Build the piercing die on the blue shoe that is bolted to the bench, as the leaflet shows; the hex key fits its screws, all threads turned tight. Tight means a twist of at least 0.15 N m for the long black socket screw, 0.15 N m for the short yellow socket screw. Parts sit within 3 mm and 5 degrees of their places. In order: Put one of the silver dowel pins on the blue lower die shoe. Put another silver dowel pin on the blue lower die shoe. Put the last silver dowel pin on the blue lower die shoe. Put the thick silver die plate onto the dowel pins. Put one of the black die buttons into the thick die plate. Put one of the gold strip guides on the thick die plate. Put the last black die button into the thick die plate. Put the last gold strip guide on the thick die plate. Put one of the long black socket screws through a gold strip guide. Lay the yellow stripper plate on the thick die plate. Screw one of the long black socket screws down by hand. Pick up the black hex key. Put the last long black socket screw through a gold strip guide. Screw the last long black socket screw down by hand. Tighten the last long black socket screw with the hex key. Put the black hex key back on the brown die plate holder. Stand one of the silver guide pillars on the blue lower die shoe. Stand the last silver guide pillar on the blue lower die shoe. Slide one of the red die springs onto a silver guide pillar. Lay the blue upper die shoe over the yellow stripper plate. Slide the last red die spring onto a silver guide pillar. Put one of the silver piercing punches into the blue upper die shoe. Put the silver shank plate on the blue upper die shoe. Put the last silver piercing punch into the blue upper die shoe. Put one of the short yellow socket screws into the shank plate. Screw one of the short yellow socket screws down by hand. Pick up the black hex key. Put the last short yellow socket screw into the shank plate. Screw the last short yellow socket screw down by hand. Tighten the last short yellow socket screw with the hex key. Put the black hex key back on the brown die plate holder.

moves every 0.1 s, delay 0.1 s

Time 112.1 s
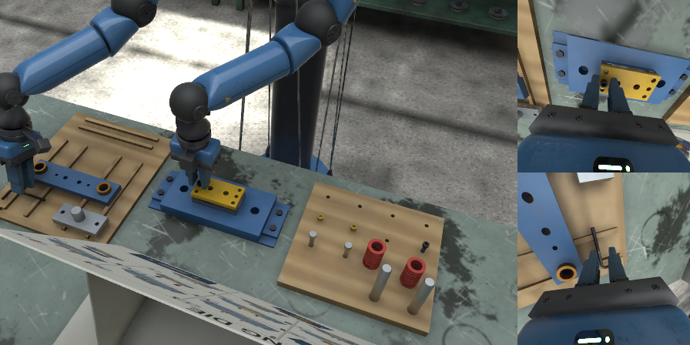C550 R373708411488594468467466412020e437635483 L473703413499600500597501475020e536632461

L500500500500446500500
L500499500501446500500
L500499501501446500500
L500500500500446500500
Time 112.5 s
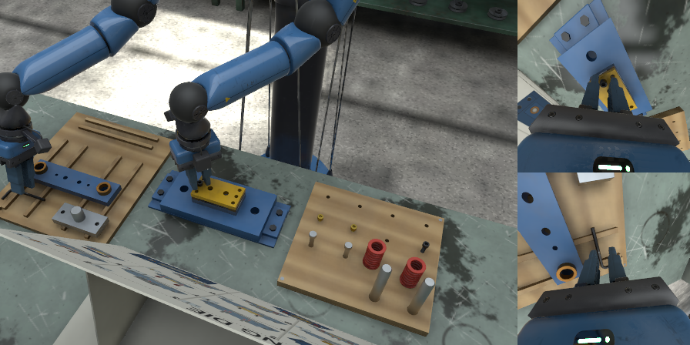C550 R373708411488594468467466412020e437635483 L473703413500600500584500554020e536632461

L500500500500447500500
L501500500500446500500
L501499500500446500500
L500500501500446500500
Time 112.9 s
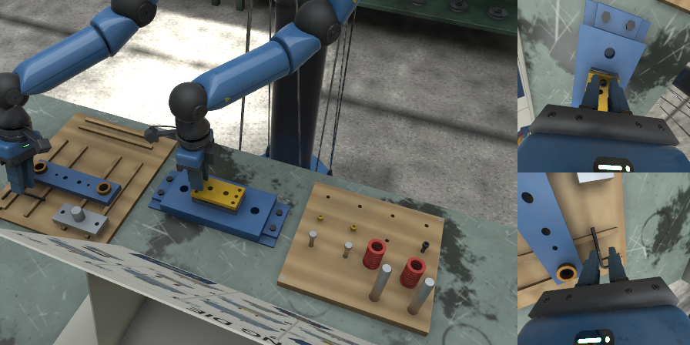C550 R373708411488594468467466412020e437635483 L473703413500600500506500600020e536632461

L500500501500459500500
L500499500500481500500
hold
hold
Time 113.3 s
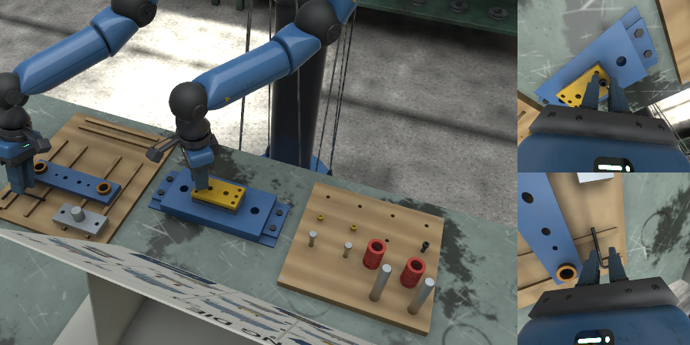C550 R373708411488594468467466412020e437635483 L473703413500600500460500591020e536632461

L500500500500500500480
hold
hold
hold
hold
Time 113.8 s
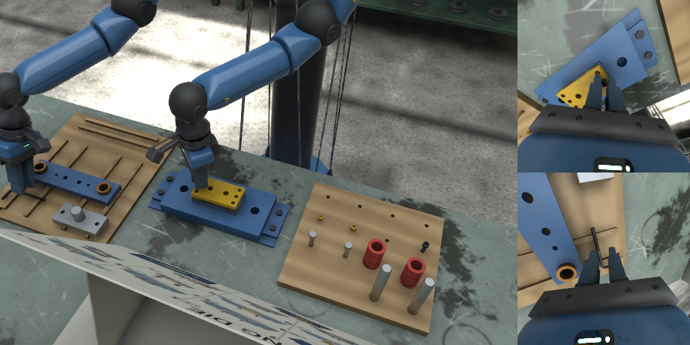C550 R373708411488594468467466412020e437635483 L473702413500600500459500591011e536632461

hold
L500500501500513500500
L500500501500535500500
L500500501500549500500
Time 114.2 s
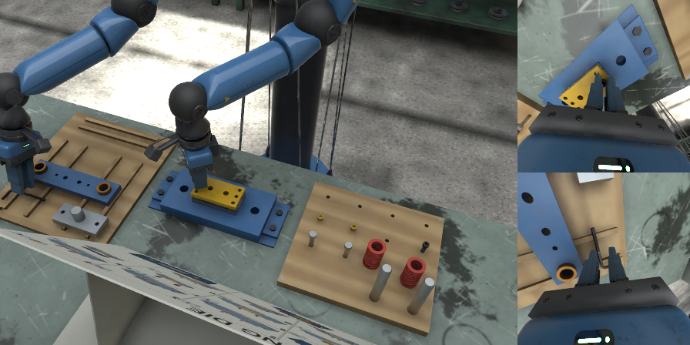C550 R373708411488594468467466412020e437635483 L473703413500600500474500597010e536632461

L500500501500553500500
L500500501500553500500
L500500501500554500500
L500500501500554500500
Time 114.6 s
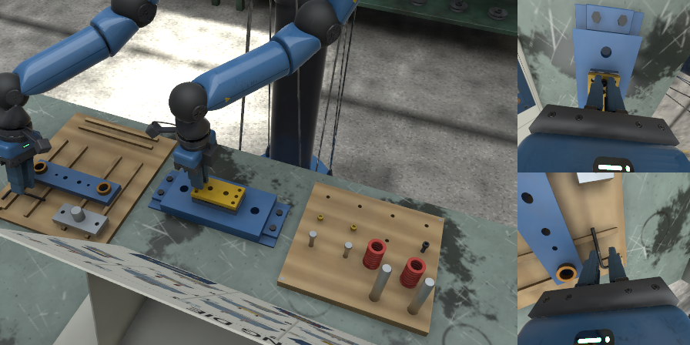C550 R373708411488594468467466412020e437635483 L473703413500600500552500586010e536632461

L500500501500554500500
L500500501500554500500
L500500501500554500500
L500500501500553500500
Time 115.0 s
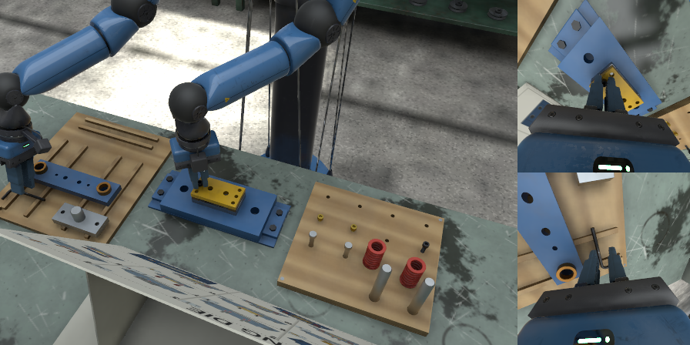C550 R373708411488594468467466412020e437635483 L473703413500600500598500519010e535631461

L500500501500553500500
L500500501499554501500
L500500501499554501500
L500500501500554500500
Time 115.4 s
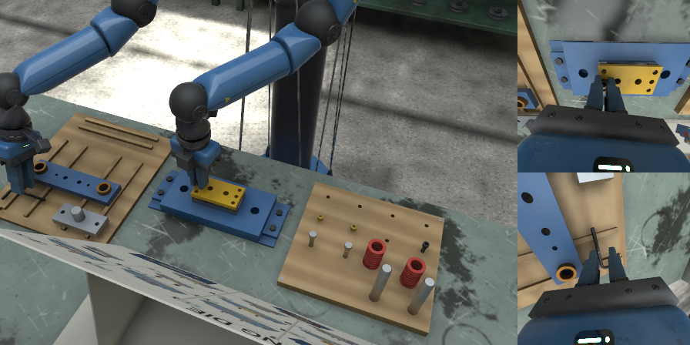C550 R373708411488594468467466412020e437635483 L473703413499600500581500441010e536632461

L500500501500554499500
L500500501500554500500
L500500501500554500500
L500500501499554500500
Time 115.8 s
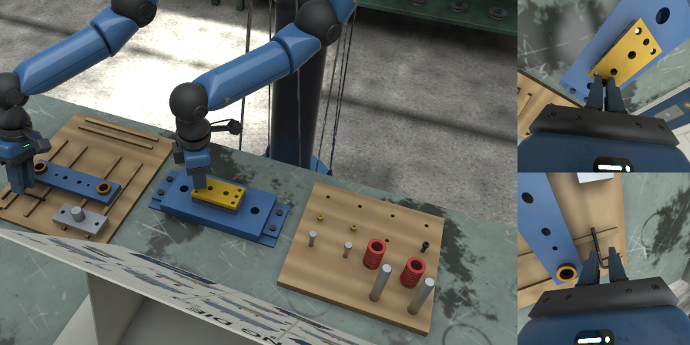C550 R373708411488594468467466412020e437635483 L473703413499600500511500401010e536632461

L500500501499554500500
L500500501500553500500
L500500501500553500500
L500500501499554500500
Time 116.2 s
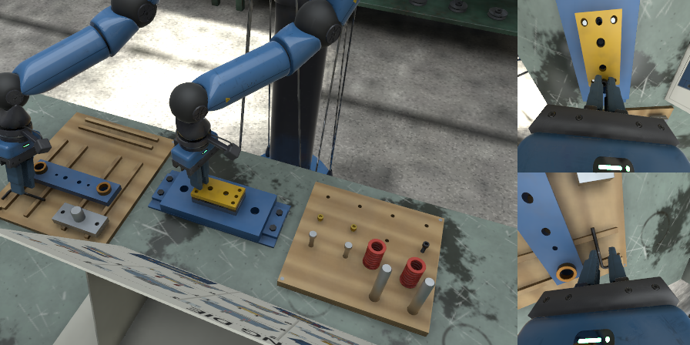C550 R373708411488594468467466412020e437635483 L473703413499600500434500425010e536632461

L500500501499554500500
L500500501500554500500
L500500501500554500500
L500500501500554500500
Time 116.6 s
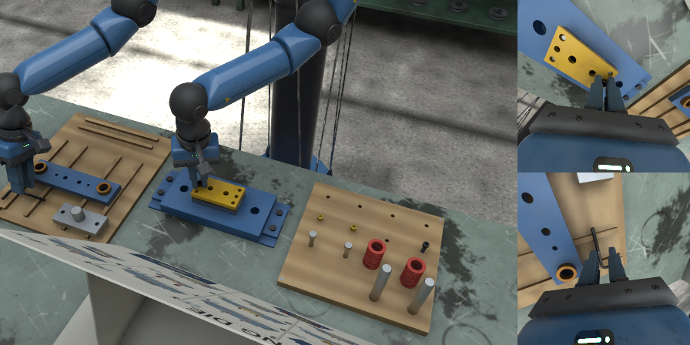C550 R373708411488594468467466412020e437635483 L473703413500600500400500498010e536632461

L500500501500554500500
L500500501500541500500
L500500501500519500500
L500500501500505500500
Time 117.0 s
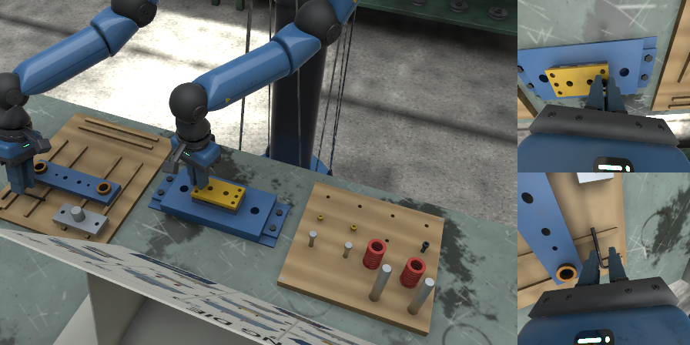C550 R373708411488594468467466412020e437635483 L473703413500600500421500561010e536632461

hold
hold
L500500501500500500510
hold
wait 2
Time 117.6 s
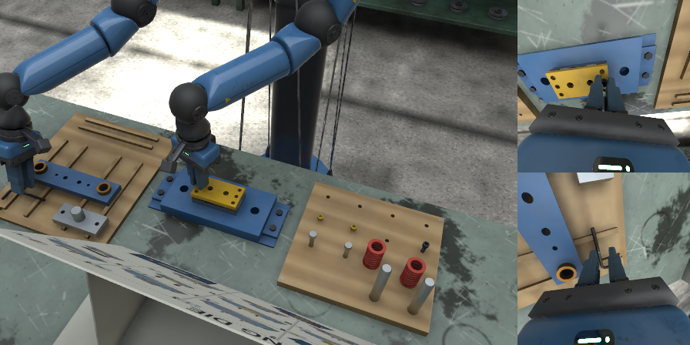C550 R373708411488594468467466412020e437635483 L473703413500600500422499563014e536632461

hold
hold
L501500499500487500500
L501500500500465500500
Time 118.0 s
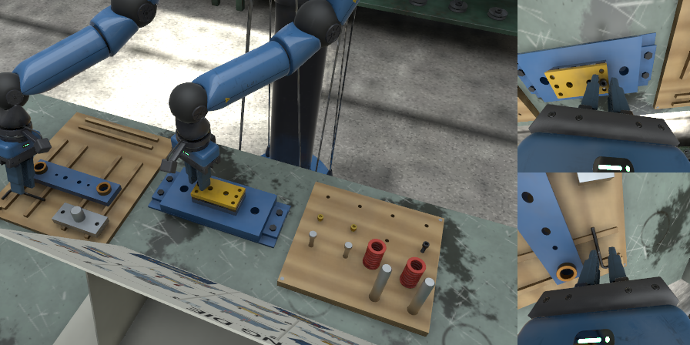C550 R373708411488594468467466412020e437635484 L473703413500600500420500560020e536632461

L500499500500451500500
L500499500500447500500
L500499500500446500500
L500500500500446500500
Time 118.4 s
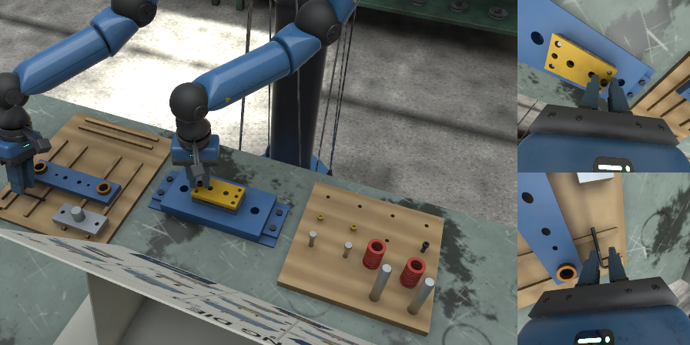C550 R373708411488594468467466412020e437635483 L473703413500600500400500491020e536632461

L500500500500446500500
L500500500501446500500
L500499501501446500500
L500499500500446500500
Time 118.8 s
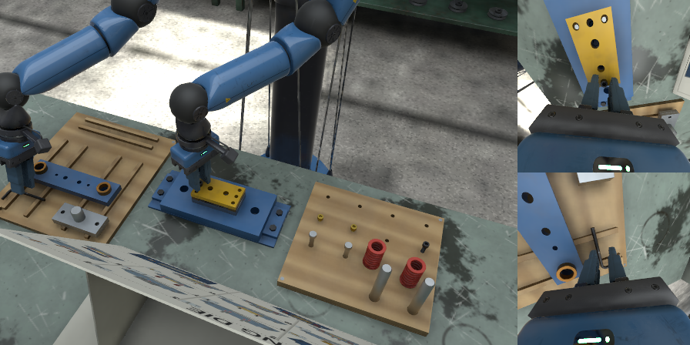C550 R373708411488594468467466412020e437635483 L473703413500600500440500420020e536632461

L500500500500447500500
L500500500500447500500
L500500501500446500500
L500500501501446500500
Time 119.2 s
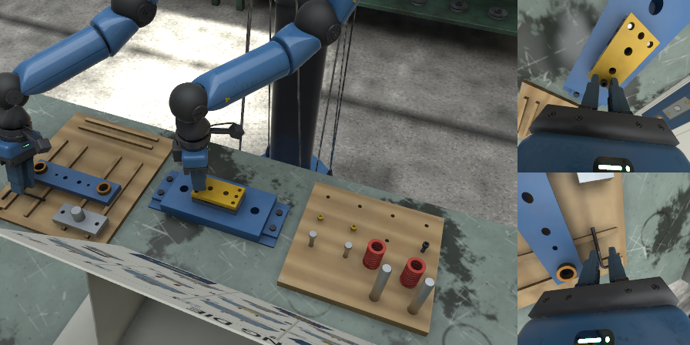C550 R373708411488594468467466412020e437635483 L473703413500600500517500402020e536632461

L501500500501446500500
L501499499500446500500
L500500500500447500500
L500500501500446500500
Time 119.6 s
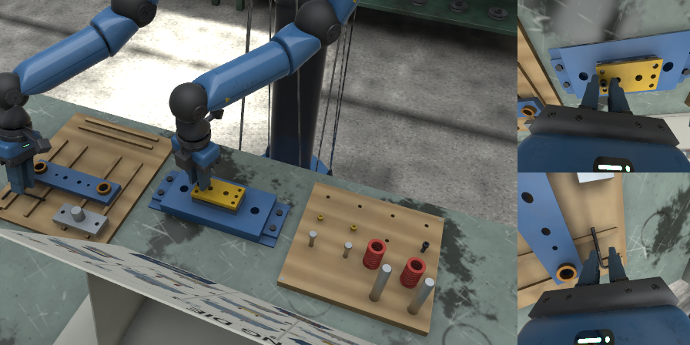C550 R373708411488594468467466412020e437635483 L473703413500600500584500446020e536632461

L500499501500446500500
L500499500500446500500
L500500500500446501500
L500500500500446501500
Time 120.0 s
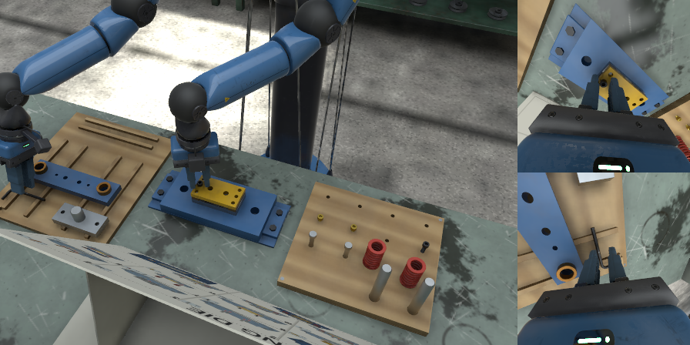C550 R373708411488594468467466412020e437635483 L473703413500600500597500526020e536632461

L501500500501446500500
L500499500501446500500
L500499500500447500500
L500500500500447500500
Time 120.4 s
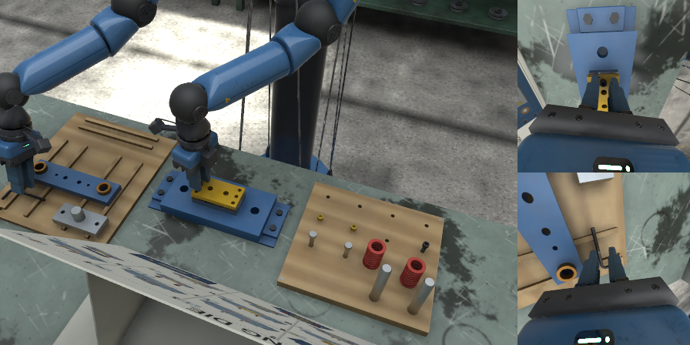C550 R373708411488594468467466412020e437635483 L473703413500600500546500589020e536632461

L500500501500446500500
L500500500500446500500
L500500500500459500500
L500499500500480500500
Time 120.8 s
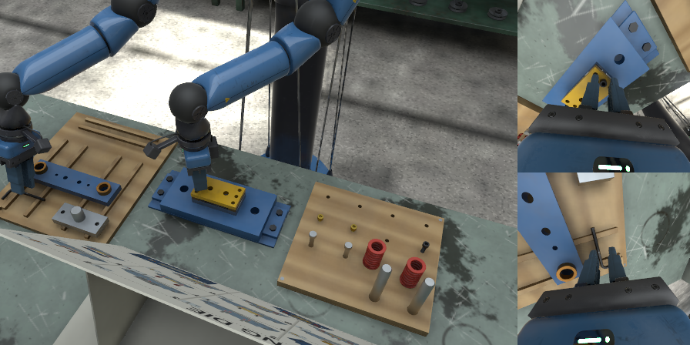C550 R373708411488594468467466412020e437635483 L473703413500600500468500595020e536632461

hold
hold
L501500500500501500479
hold
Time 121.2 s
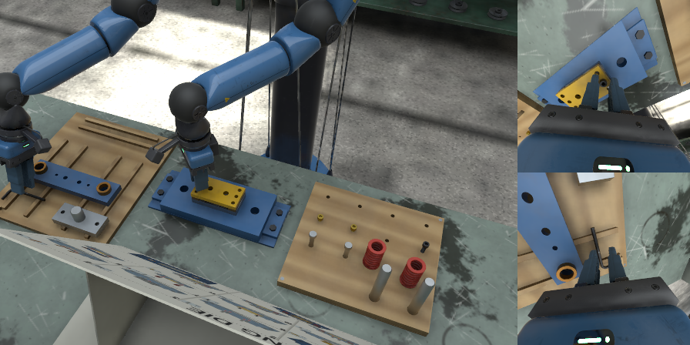C550 R373708411488594468467466412020e437635483 L473703413500600500459500591020e536632461

hold
hold
hold
hold
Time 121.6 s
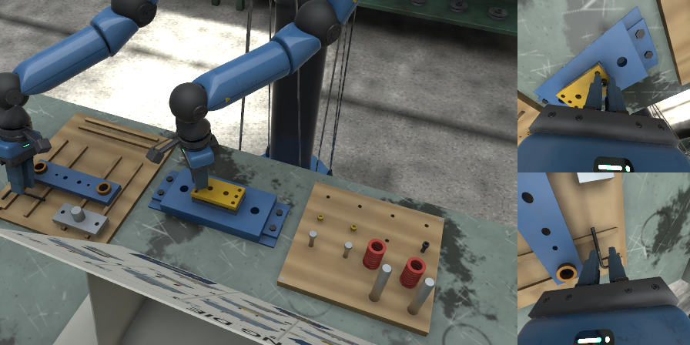C550 R373708411488594468467466412020e437635483 L473703413500600500460500591012e536632461

L500500501500512500500
L500500501500534500500
L500500501500549500500
L500500501500553500500
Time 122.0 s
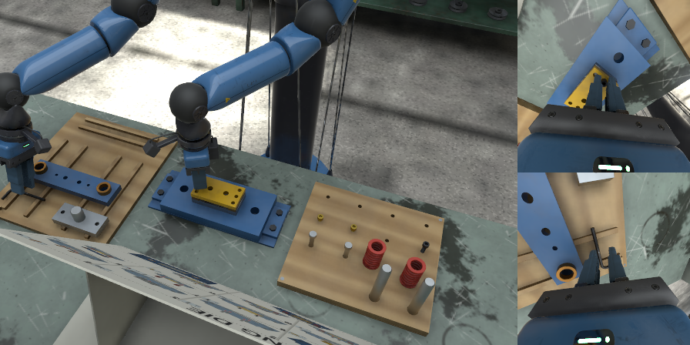C550 R373708411488594468467466412020e437635483 L473703413500600500493500600012e536632461

L500500501500554500500
L500500501500554500500
L500500501500554500500
L500500501500553500500
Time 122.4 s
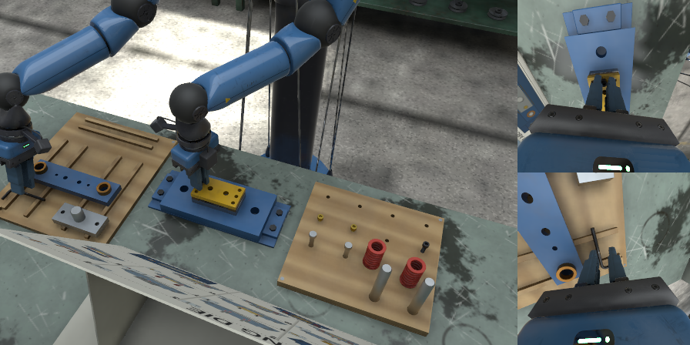C550 R373708411488594468467466412020e437635483 L473703412500600500569500573012e536632461

L500500501500553500500
L500500501500554500500
L500500502500554500500
L500500502500554500500
